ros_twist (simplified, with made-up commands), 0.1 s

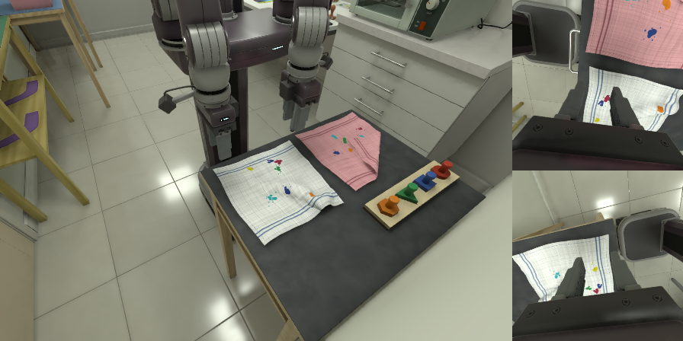R 370 -243 881, 1 0 -100, -100 4 -1, 44. L 375 -27 878, -1 0 -100, 100 -5 -1, 44. Base. Camera 762 -395 1256, -56 37 -74, 53 85 2

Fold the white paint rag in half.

right_twist: {linear: {x: -0.018, y: 0.007, z: -0.088}, angular: {x: -0.02, y: -0.03, z: -0.04}}
right_gripper: {position: 0.044}
left_twist: {linear: {x: -0.008, y: -0.014, z: -0.123}, angular: {x: 0.01, y: -0.06, z: -0.09}}
left_gripper: {position: 0.044}
cmd_vel: {linear: {x: 0.000, y: 0.000}, angular: {z: 0.00}}
